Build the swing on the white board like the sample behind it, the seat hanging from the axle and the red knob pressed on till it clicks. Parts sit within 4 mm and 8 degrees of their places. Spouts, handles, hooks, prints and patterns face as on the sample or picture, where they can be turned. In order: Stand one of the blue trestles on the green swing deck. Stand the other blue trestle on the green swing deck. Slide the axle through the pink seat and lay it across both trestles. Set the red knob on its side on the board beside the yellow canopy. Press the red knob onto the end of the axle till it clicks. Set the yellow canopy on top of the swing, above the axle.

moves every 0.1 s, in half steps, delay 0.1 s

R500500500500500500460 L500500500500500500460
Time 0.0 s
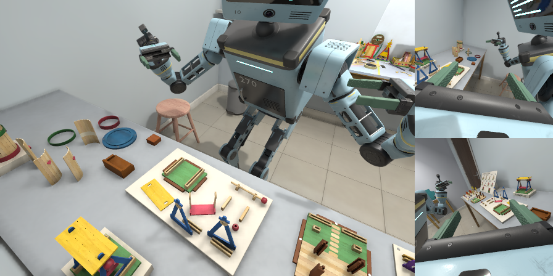C540 R462562438547506412412509454110e460621525 L595553369407506536536505593110e660616383

R502502494502500502460 L494498498500500500460
R501506484504498504460 L482496495500500500460
R503510470508494508460 L463492488500500500460
R506516454513492513460 L443486483500500500460
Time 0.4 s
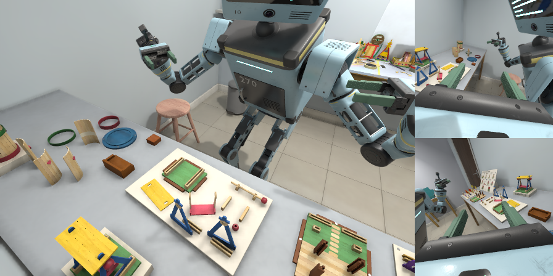C540 R462563436548509413412508453069e459620524 L592552368407506536537505593074e660616382

R507522438519490517463 L427484477500500500460
R508526426521488519500 L413484474500498500473
R508528422523488521500 L405484472
R508528422523488523500 L403488473498500500500
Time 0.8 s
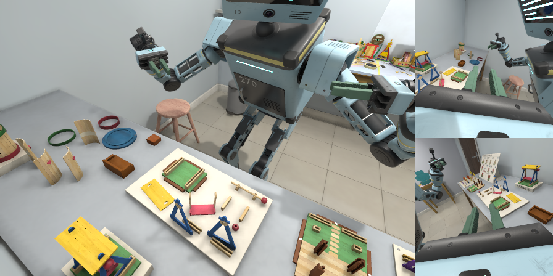C540 R465568419553531421417503445025e451610511 L572548362407507536537504593025e660605372

R509526428521488521500 L411492478498500496500
R507522438519490517500 L425498482498498494500e500424464
R505518446517492515500 L433500485496498492500e505418470
R504514454513492515500 L441502487496500492500e499418472
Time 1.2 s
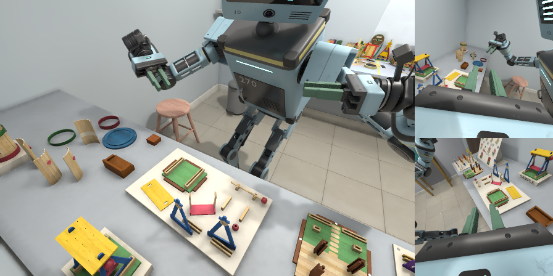C540 R467573405554549432421500438025e448601496 L555547357408512537538505592025e660588363

R504514460511492514500 L449506488496500490500e485446475
R502514462511494512500 L455508490495498488500e461482472
R502512462510496510500 L456506492495500488500e444506469
R504516454515494511500 L445512491493502484500e418516462
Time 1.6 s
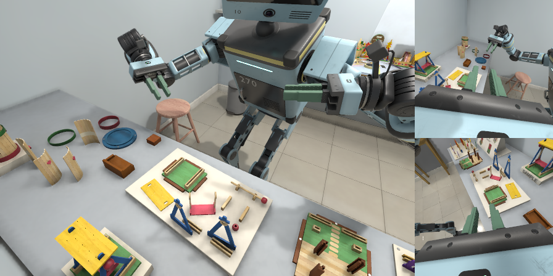C540 R468576396552560439425498434025e449595487 L544548355410521537539505592025e652582357

R505520438519490517500 L428520491489502477500e396506457
R504524426521488521500 L418528492487502471500
R506524424523486523500 L418534496486502467500
R507522428521488521500 L422540500486502467500
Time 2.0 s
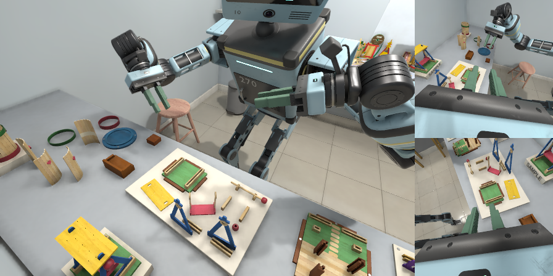C540 R469581383548573452431499428025e452586474 L529553354416539537542504591025e635582350

R505518436519490519500 L426546502485502469500
R502516448515492515500 L428552503485502469500
R500510464509494512500 L432556507486502469500
R501506480504496508500 L437562513486502469500
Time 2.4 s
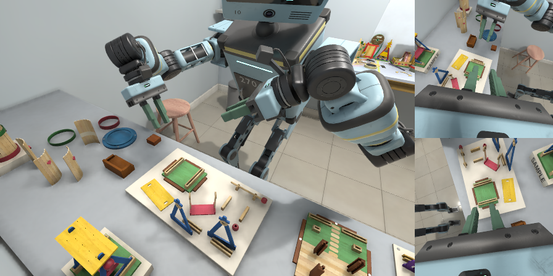C540 R470585370541585467437500422025e461572458 L512564354430563533545503589025e613577346

R500502492 L441568517486502469500
L449568516487502471500
L457562516487502475500
L467550514489502480500
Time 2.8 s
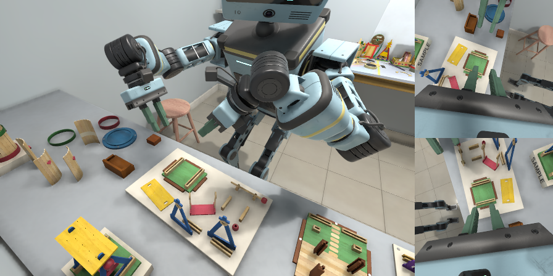C540 R470585368539586468438499422025e464569455 L499580358449582527547500588025e593574348

L478536509493502486500
L488520507498500492500
L496508502
hold
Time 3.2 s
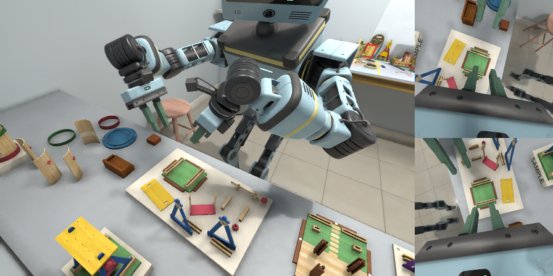C540 R470585368539586468438499422025e464569455 L495586360455586525548499588025e589574349

L500500500500500500500
hold
Le504488498
Le514472493
Le514466493
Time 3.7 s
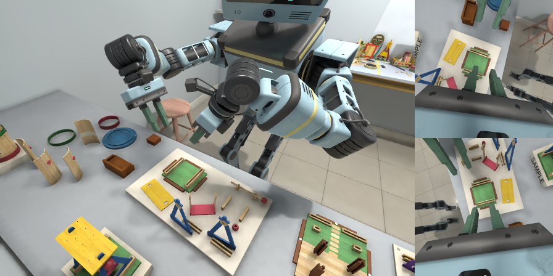C540 R470585368540586468438499422025e464569455 L495586360456586525548499588025e590571348

Le518462493
Le514462495
L502502498e516462495
Le514462497
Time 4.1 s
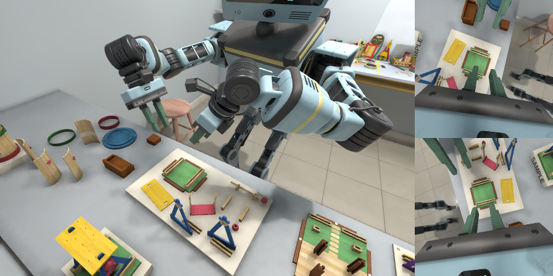C540 R470585368539586468438499422025e463569455 L495585360455586525548499588025e593562347

L502500498
R500498498500500500500
R500504500
hold
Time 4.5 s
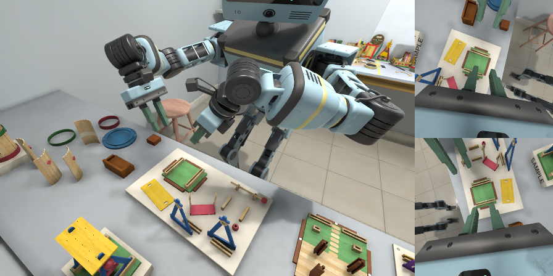C540 R470586368540586468438500422025e464569455 L495586360455586525548499588025e594560347

hold
hold
hold
Re492488506
Re487478513 Le500492502
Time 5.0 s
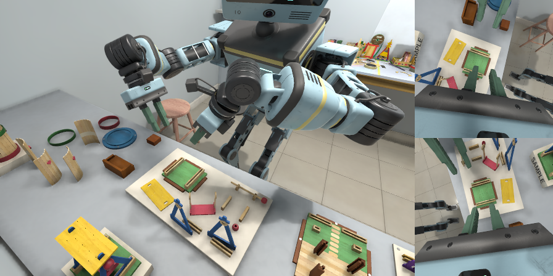C540 R471585368540586468438500422025e463568455 L495586359455586525548499588025e594560347

Re487474513
R500500500e489474513
R500502500e490476510
Re492478510
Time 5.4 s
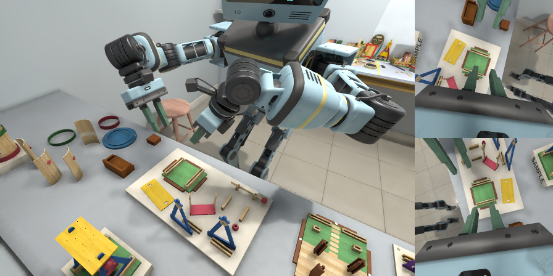C540 R470585368539586468438500422025e461562458 L495585360455586525548499588025e594559347

Re494478506
hold
hold
hold
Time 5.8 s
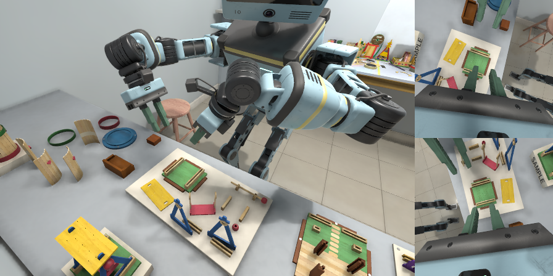C540 R470585368539586468438499422025e460559459 L495586360455586525548499588025e594559347

B501501500
B503505500
B506511500
R502502498 B509516500
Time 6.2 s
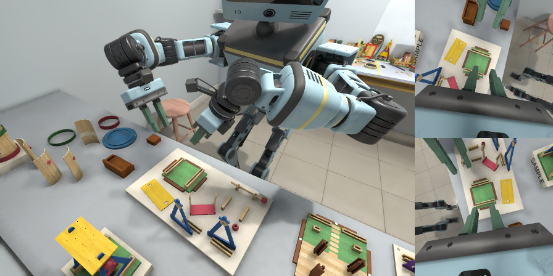C540 R471585367540586468438499422025e460559458 L495585358455586525548499588025e594559346

B511521500
B514525500
B516529500
B518532500
